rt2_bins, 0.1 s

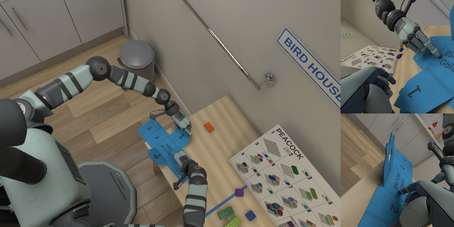R 473 -147 10, -2 2 -100, 15 99 1, 61, tips 13 -12 103, 13 87 105, 5 37 63, -9 34 56. L 574 -50 31, 9 -37 -92, -20 90 -38, 38, tips 10 -5 95, 13 -73 95, 5 -37 63, -8 -34 56. Base. Camera 264 -283 1135, 26 29 -92, 83 -55 6

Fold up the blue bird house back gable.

0 128 128 128 128 128 128 111 128 128 128 128 128 128 128 128 128 128 128 128 125 127 134 128 128 128 142 129 128 127 128 128 128 128 128 128 128 128 128 128 128 128
